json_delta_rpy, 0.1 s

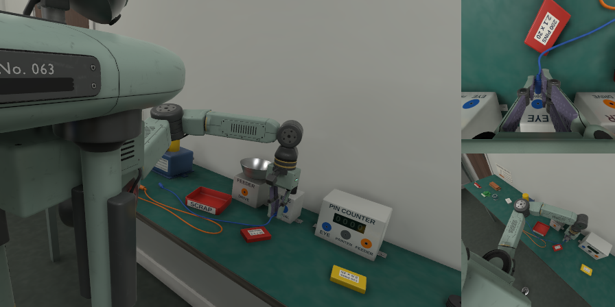R 634 -270 56, 1 0 -100, 26 96 0, 10. Base. Camera -141 -387 472, 89 33 -31, 38 -92 11

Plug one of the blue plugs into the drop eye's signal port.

{"arm": {"position": {"x": 3.8, "y": -1.1, "z": -0.2}, "rotation": {"roll": 0.0, "pitch": 0.0, "yaw": 0.1}, "grip": 0.00}}
